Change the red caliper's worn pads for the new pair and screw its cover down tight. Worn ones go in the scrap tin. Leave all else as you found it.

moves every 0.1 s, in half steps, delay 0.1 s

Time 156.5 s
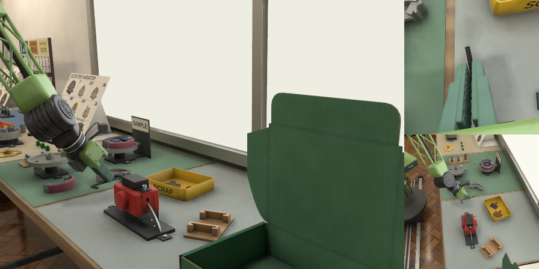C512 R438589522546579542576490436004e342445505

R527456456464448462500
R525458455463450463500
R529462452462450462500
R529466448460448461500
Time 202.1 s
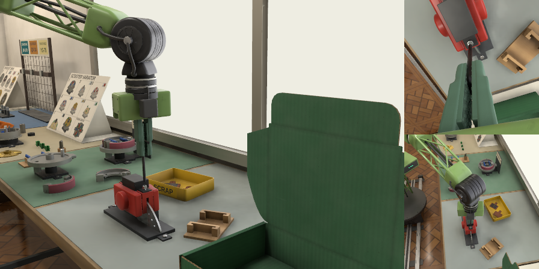C512 R469558464499600502587500550004e361467490

R496500500500580500500
R496500500500582500500
R496498500500582500500
R496500500500582500500
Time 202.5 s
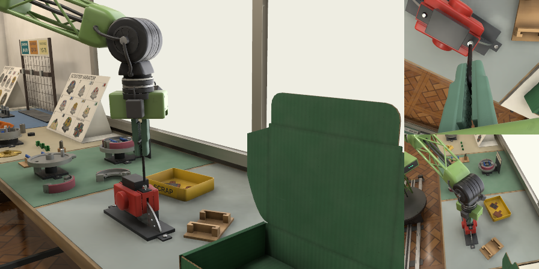C512 R468558464501600502599500484004e359465490

R496502503500582500500
R495500504500580500500
R496500503500580500500
R496500503500578500500
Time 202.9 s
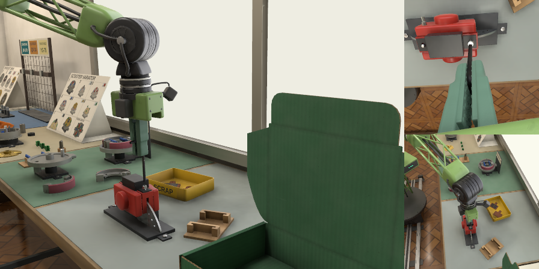C512 R467558464501600501577500436004e358464491

R498500503500574500500
R498498503500562500500
R499498502500548500500
R499496502500520500500
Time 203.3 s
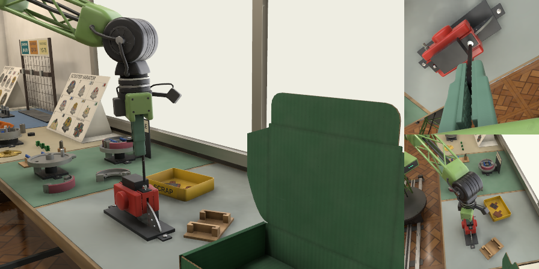C512 R466558465502600500529500404004e357463491

R502492501500494500500
R502490501500488500500
R500492500
R500494500
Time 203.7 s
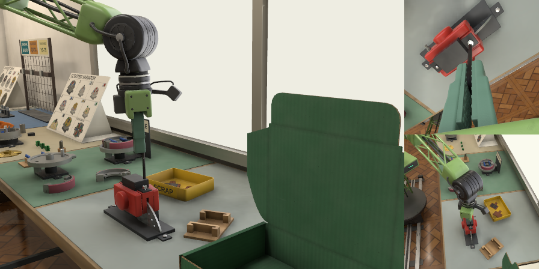C512 R466557465502600500528500404004e357462492

hold
hold
R498500499500482500500
R499500497500460500500
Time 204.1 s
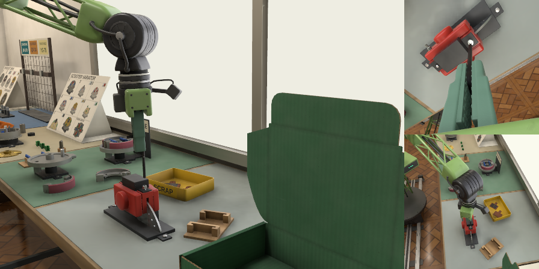C512 R466556465502600500530500405004e357462492

R502500497500444500500
R504500497500432500500
R504500497500424500500
R504500497500422500500
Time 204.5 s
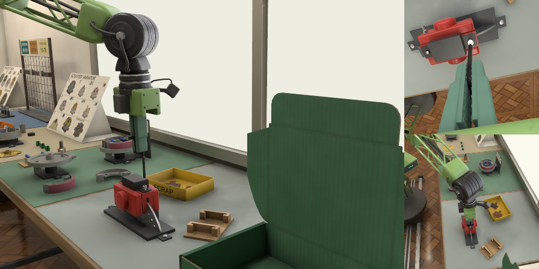C512 R467556464501600501569500427004e357463491

R504500497500420500500
R504500497500418500500
R504500497500418500500
R504502500500420500500
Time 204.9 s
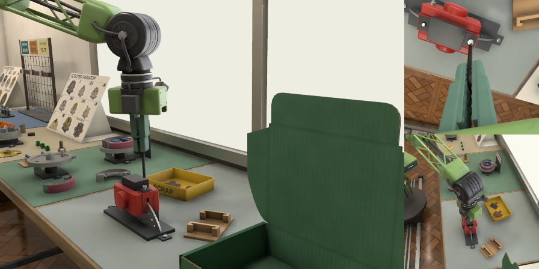C512 R468556464501600502598500479004e358464490

R504500500500424500500
R503500502500426500500
R503500502500422500500
R503500502500420500500
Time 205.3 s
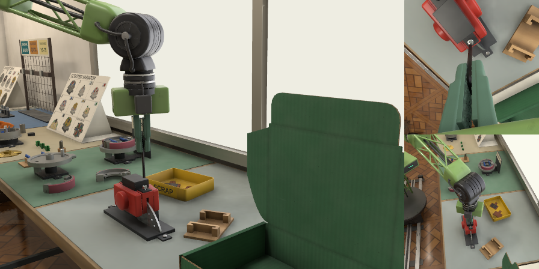C512 R468556464500600502593500536004e360465490

R503500502500420500500
R503500504500418500500
R503498504500418500500
R503500504500420500500
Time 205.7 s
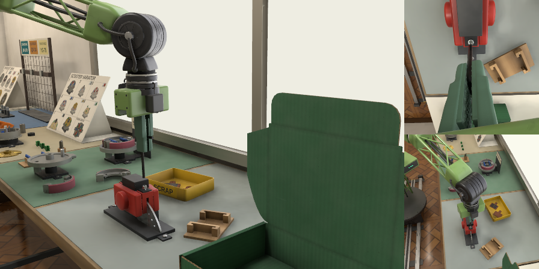C512 R469556465499600501555500583004e361466491

R502500505500422500500
R502500505500424500500
R500498504500424500500
R500500504500422500500
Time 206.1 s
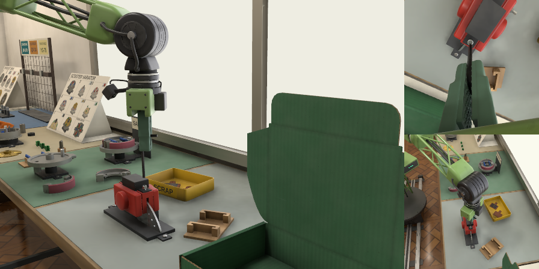C512 R470556466498600500500500600004e361467491

R498500503500420500500
R498500503500418500500
R498498503500418500500
R496500503500420500500
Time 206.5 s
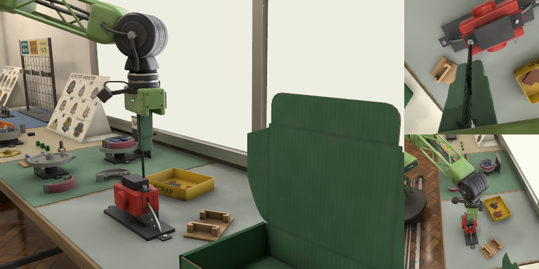C512 R469556466498600499443499582004e361466492

R496500503500422500500
R496500503500426500500
R496500503500438500500
R497502501500454500500
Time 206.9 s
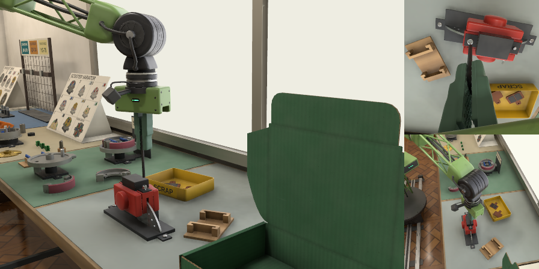C512 R468556467499600499408499539004e360465493

R498500499500474500500
hold
hold
hold
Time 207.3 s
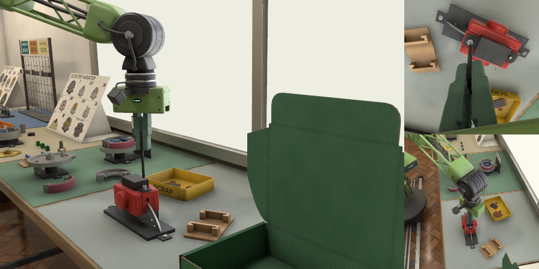C512 R468556467499600499403499524004e359464493

R500508500500502500500
R503514499500504500500
R503516499500504500500
R500514500500504500500
hold
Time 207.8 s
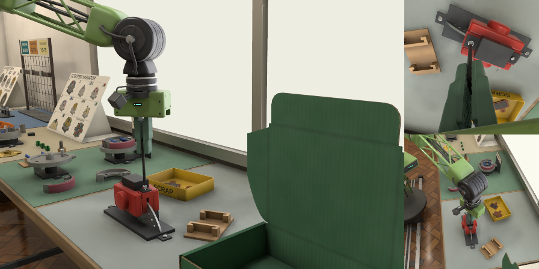C512 R468559467499600499403499526004e360465493

hold
hold
R502502501
R502506501
R500510500
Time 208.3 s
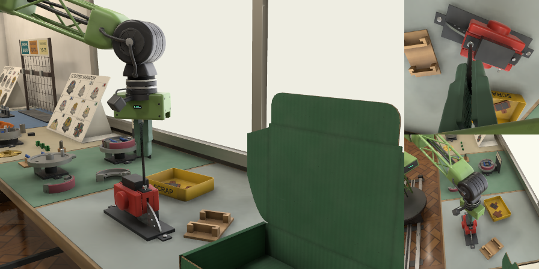C512 R468560467499600499404499527004e360466493

R500510500498502499500
R500508500498512499500
R503506499500526500500
R504502497502550501500
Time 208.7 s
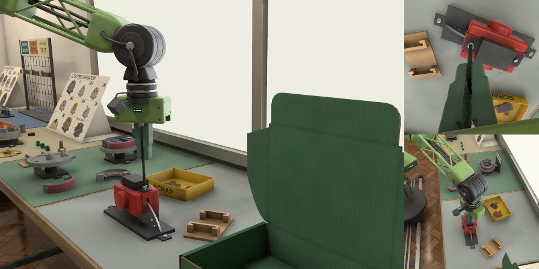C512 R468562467499600498405500530004e361466493

R504502497500570500500
R504502497500580500500
R505502496500582500500
R505502496500582500500
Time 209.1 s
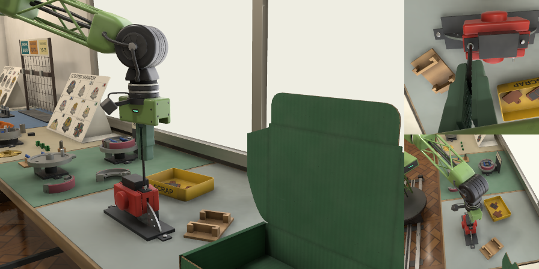C512 R469562467498600498423500564004e362467493

R503502495500582500500
R503502495500580500500
R500502496500580500500
R500502496498582499500
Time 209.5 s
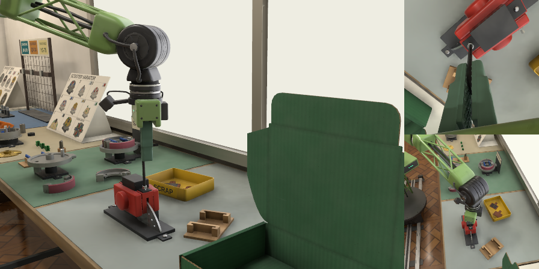C512 R470562466497600501482499598004e363469491

R500502496498582499500
R500502496500582500500
R497502496500580500500
R497502496500580500500
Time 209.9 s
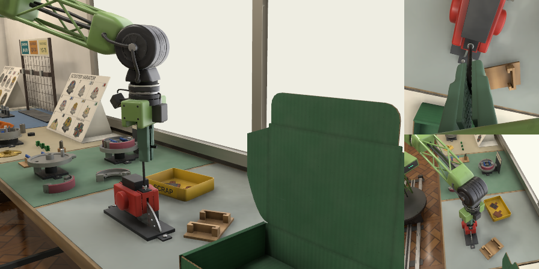C512 R470562465498600501542500591004e362469490

R497502496500582500500
R497502496500582500500
R497502498500582500500
R497502498500582500500
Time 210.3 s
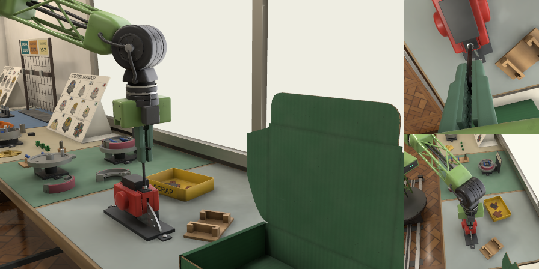C512 R469562464499600502586500550004e362468490

R496502500500580500500
R496502500500580500500
R496502500500582500500
R496502503500582500500
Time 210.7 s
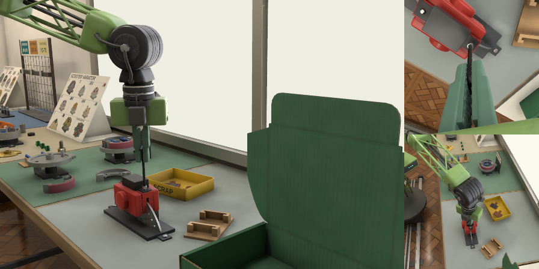C512 R468562464500600502600500492004e360466490

R496502503500582500500
R496502503500582500500
R498502503501580498500
R498502503500580500500
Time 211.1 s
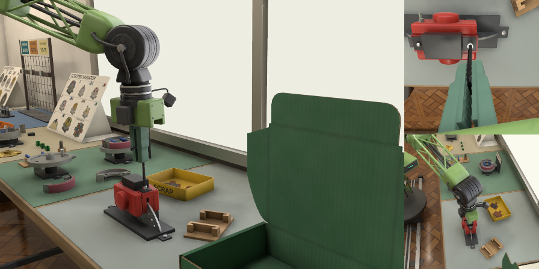C512 R467562464501600502577500436004e359465490

R499502506500582500500
R500502504500574500500
R500502504500558500500
R501498503500532500500
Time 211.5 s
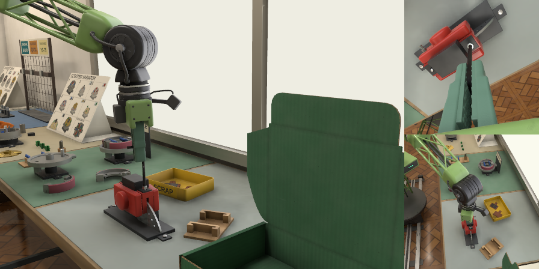C512 R466562465502600500534500406004e358463491

R502494501499500497500
R500490500501488498500
R500488500
R501492498500498500500
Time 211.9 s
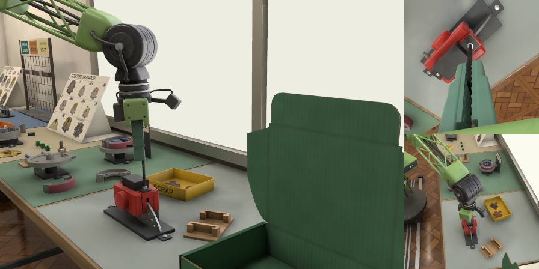C512 R466561465502600500519500402004e358463492

hold
hold
R500500500500496500500
R500500500500482500500
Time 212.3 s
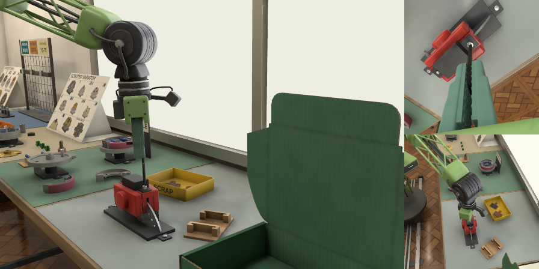C512 R466560465502600500520500402004e357463491

R501500498500462500500
R502500497500442500500
R502500497500426500500
R502500497500420500500
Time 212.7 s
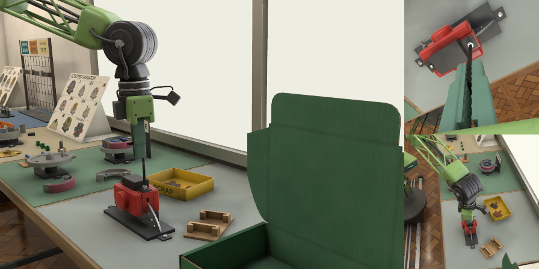C512 R467560465502600501545500411004e358463491

R504500497500420500500
R504500497500418500500
R504502497500418500500
R504500497500420500500
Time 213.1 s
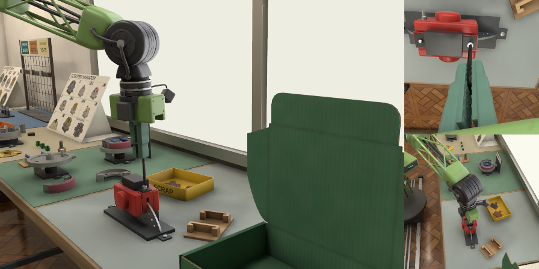C512 R467560464502600502588500453004e359464490

R505500498500420500500
R504500500500418500500
R504502500500418500500
R505500503500418500500
